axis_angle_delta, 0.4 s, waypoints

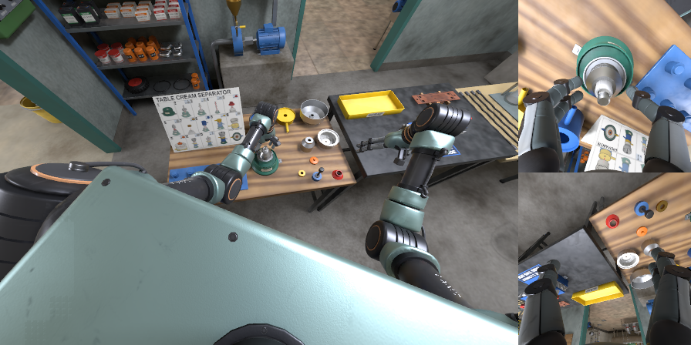R 608 -262 306, 27 3 -96, -9 100 0, 126, tips 0 -75 146, 12 74 147, -12 74 147. L 574 172 143, 1 -1 -100, -86 50 -2, 63, tips 0 41 146, 12 -39 147, -12 -39 147. Base. Camera 114 23 843, 42 17 -89, 37 -93 0

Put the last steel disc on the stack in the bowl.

right position: 0.0 0.0 0.5; middle: 0.0 0.0 0.0
left position: 0.0 -0.1 6.0; rotation: -0.79 0.60 0.14 0.1; gripper: 6.3; thumb: 0.0 0.0 0.0; index: 0.0 0.0 0.0; middle: 0.0 0.0 0.0
base: 0.0 0.0 0.0
